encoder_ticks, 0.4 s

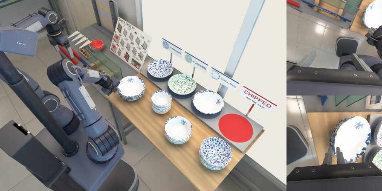R joints -77 60 -44 109 4 23 -33, 420 37 106, 40 -11 -91, 88 -24 42, 13. L joints -5 -7 -3 96 -20 92 2, 330 309 383, 0 0 -100, 0 -100 0, 110. Torso joints 532. Base. Camera -150 -604 1084, 50 38 -78, 56 -83 -5
1173,2726,1549,3293,2089,2315,1674,13,1987,1964,2019,3145,1816,3093,2075,110,532,0,0,2048

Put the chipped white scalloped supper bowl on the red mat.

1212,2759,1568,3282,2090,2277,1669,13,1987,1964,2019,3145,1816,3094,2075,110,532,0,0,2048
